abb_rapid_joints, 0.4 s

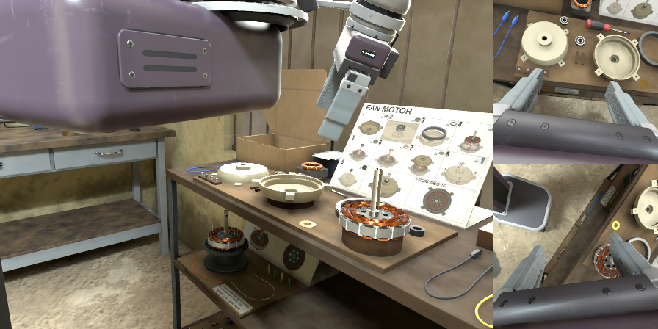R joints 24 1 44 121 58 31 -16, 307 -191 296, 12 42 -90, 86 40 30, 94. L joints 18 22 57 71 99 26 48, 566 246 262, 61 -26 -75, -39 -92 0, 94. Torso joints 881. Base. Camera -211 -382 352, 82 53 -24, 54 -84 1
T_ROB_R: MoveAbsJ [23.5,1.0,43.6,121.4,58.0,30.6,-16.3], vmax, fine, tool0;
T_ROB_R: g_MoveTo 94.0;
T_ROB_L: MoveAbsJ [17.5,21.8,57.4,70.9,98.6,26.1,47.7], vmax, fine, tool0;
T_ROB_L: g_MoveTo 94.0;
Set_torso [881.2];
Set_base [0.0,0.0,0.0];

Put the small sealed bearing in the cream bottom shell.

T_ROB_R: MoveAbsJ [22.9,1.2,43.5,121.3,58.2,30.4,-15.7], vmax, fine, tool0;
T_ROB_L: MoveAbsJ [17.4,22.3,57.3,70.5,98.9,25.8,47.9], vmax, fine, tool0;
Set_base [32.9,32.1,-2.9];
